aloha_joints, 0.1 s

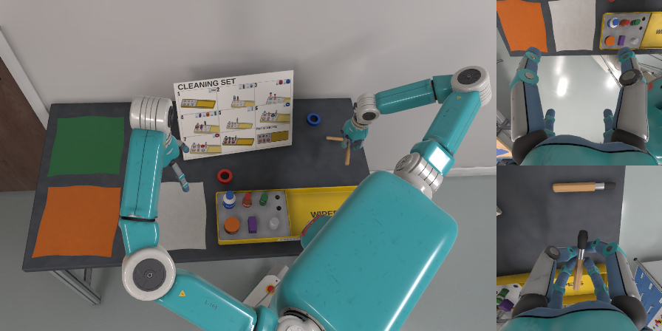R joints 22 104 -54 128 82 -55 -134, 266 -467 924, 0 0 -100, -99 16 0, 13, tips 0 -10 123, 19 0 123, 0 16 123, -14 0 123. L joints 106 45 -61 70 -75 115 -36, 491 174 1301, 0 0 -100, 0 -100 0, 126, tips 0 73 123, 73 0 123, 0 -73 123, -73 0 123. Torso joints 522. Base. Camera 87 436 2167, 27 -41 -87, -75 -66 8
[1.851, 0.788, -1.071, 1.228, -1.305, 2.006, -0.632, 1.00, 0.000, 0.073, 0.123, 0.073, 0.000, 0.123, 0.000, -0.073, 0.123, -0.073, 0.000, 0.123, 0.384, 1.821, -0.940, 2.229, 1.425, -0.964, -2.332, 0.11, 0.000, -0.010, 0.123, 0.019, 0.000, 0.123, 0.000, 0.016, 0.123, -0.014, 0.000, 0.123, 0.522, 0.000, 0.000, 0.000]

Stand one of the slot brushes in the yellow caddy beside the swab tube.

[1.851, 0.787, -1.071, 1.228, -1.305, 2.006, -0.632, 1.00, 0.000, 0.073, 0.123, 0.073, 0.000, 0.123, 0.000, -0.073, 0.123, -0.073, 0.000, 0.123, 0.379, 1.804, -0.940, 2.240, 1.313, -0.958, -2.309, 0.00, 0.000, 0.005, 0.113, -0.004, 0.002, 0.111, 0.000, -0.009, 0.108, 0.009, 0.002, 0.109, 0.522, 0.000, 0.000, 0.000]
